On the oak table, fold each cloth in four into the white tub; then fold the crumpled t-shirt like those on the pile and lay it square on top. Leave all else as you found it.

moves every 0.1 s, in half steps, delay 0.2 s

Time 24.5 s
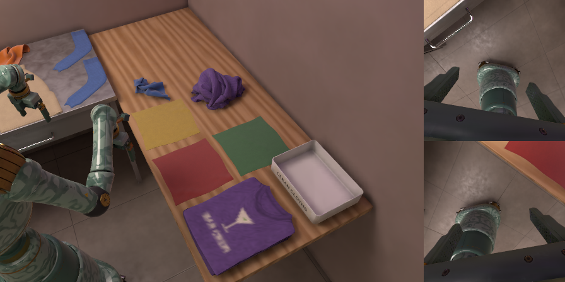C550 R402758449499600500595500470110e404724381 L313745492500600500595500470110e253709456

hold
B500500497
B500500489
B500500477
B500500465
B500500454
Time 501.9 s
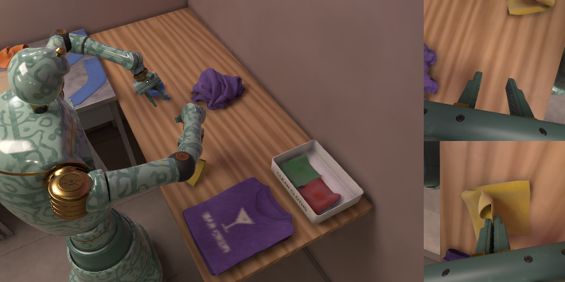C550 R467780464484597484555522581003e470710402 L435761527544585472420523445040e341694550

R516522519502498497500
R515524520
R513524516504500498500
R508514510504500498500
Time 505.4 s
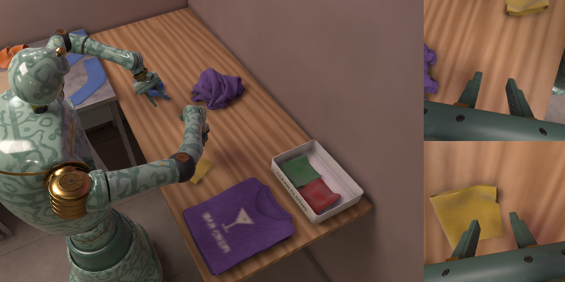C550 R476782474499600504557497582049e470710401 L435761527544585472420523445040e341694550

R481522465496504499500
R488524475497504500500
R495526489
R500528497
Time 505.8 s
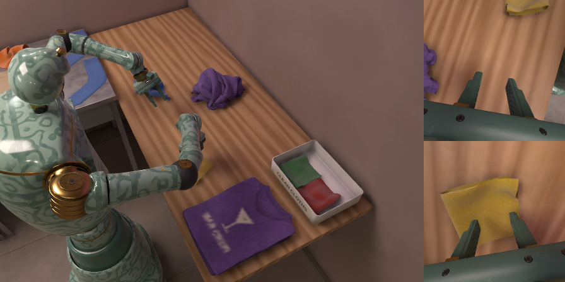C550 R471788466500600500560500580049e472712396 L435761527544585472420523445040e341694550

R500528500
R500526500
R500524500
R500514500
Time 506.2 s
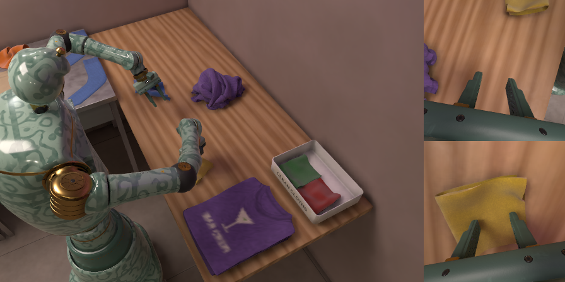C550 R471794465499600499561501579049e471716396 L435761527544585472420523445040e341694550

hold
hold
R489502488
R478502475500502500500
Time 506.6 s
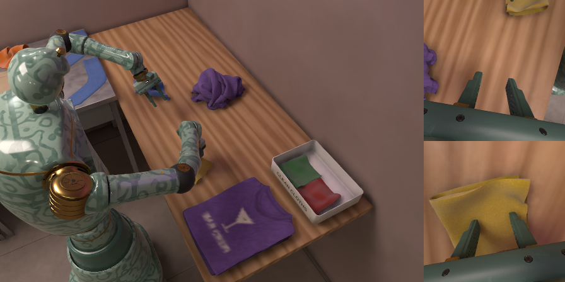C550 R471796465500600500561501579049e470717397 L435761527544585472420523445040e341694550

R472502466
R472502463499502502500
R472502463499504502500
R472502466
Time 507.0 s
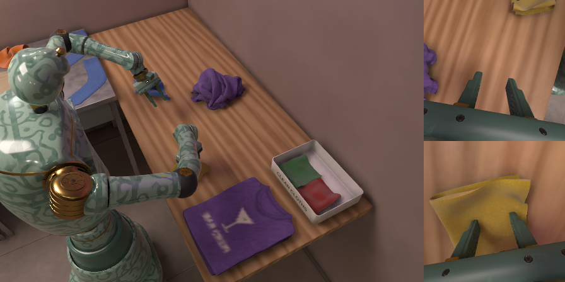C550 R468796461500600500562500579049e472717392 L435761527544585472420523445040e341694550

R472502466497502500500
R472502466497502500500
R472502466499504502500
R472502463
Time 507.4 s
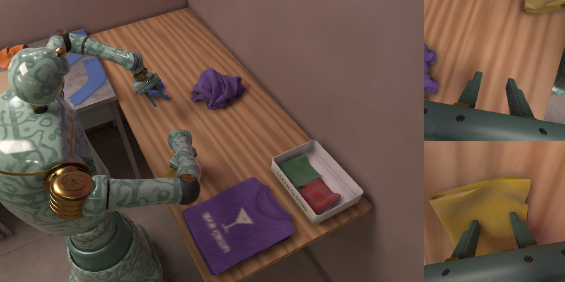C550 R461796454500600500563500577049e474717387 L435761527544585472420523445040e341694550

R472502463499502502500
R471502465497504500500
R472502466
R472502466500502500500
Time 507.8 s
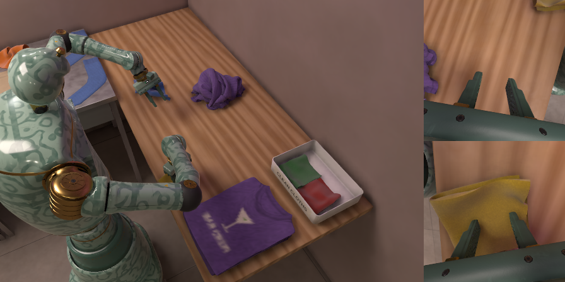C550 R456796447500600500565500576049e475717381 L435761526544585472420523445040e341694550

R471502465499502502500
R472502466499504502500
R483502479
R492502490
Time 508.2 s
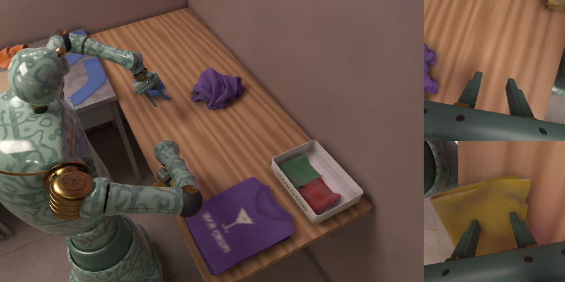C550 R450796440500600500567500574049e476718376 L435761526544585472420523445040e341694550

hold
hold
hold
R498486496502500497500
R498470496503500492500
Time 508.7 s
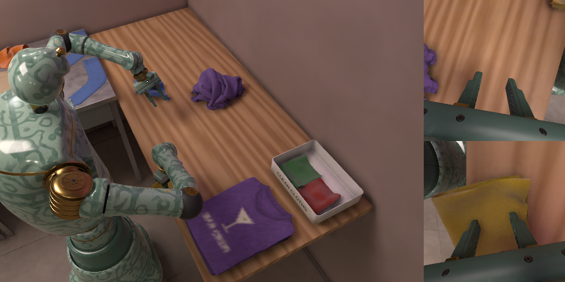C550 R449796438500600500568500574049e476718375 L435761527544585472420523445040e341694550

R500460497504500491500
R498460496506500492500
R499472492514498488500
R496486488520496482503
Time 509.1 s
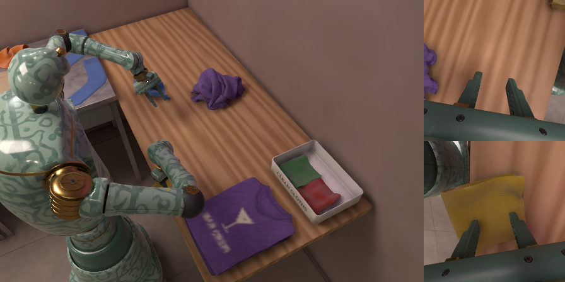C550 R449789438505600503567495574049e477715374 L435761527544585472420523445040e341694550

R494492484524496480500
R494490484527496480500
R494490484528494481500
R494490484527494480500e491516454
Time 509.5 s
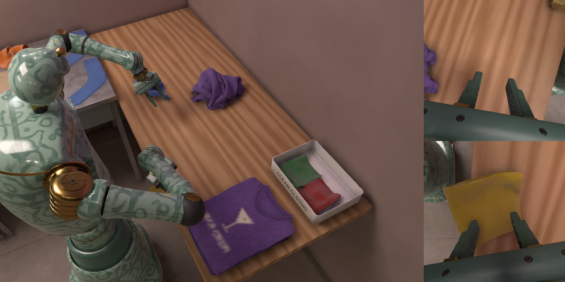C550 R448786435517597518564476573052e478715368 L435761526544585472420523445040e341694550

R493490483525496481500e489516456
R493490483525496481500
R493490483527496480500
R491490481527496480500
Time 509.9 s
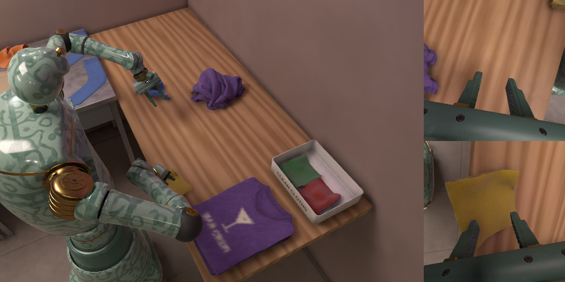C550 R447784432529588537557453568052e476718358 L435761527544585472420523445040e341694550

R481498472527496480500
R472508463525496478503
R465512459526496477500
R464510458526498477500
